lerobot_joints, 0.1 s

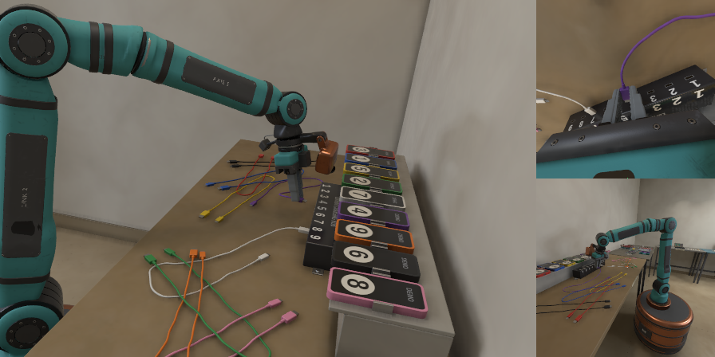R joints -23 1 107 -14 63 58, 665 199 66, 24 -14 -96, 49 87 0, 15. Camera 494 -807 513, 8 92 -37, 99 -5 10
{"j1.pos": -22.6, "j2.pos": 1.4, "j3.pos": 106.9, "j4.pos": -14.2, "j5.pos": 62.5, "j6.pos": 57.5, "grip.pos": 14}

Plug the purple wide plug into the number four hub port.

{"j1.pos": -21.1, "j2.pos": 1.3, "j3.pos": 108.5, "j4.pos": -11.9, "j5.pos": 57.9, "j6.pos": 44.4, "grip.pos": 0}
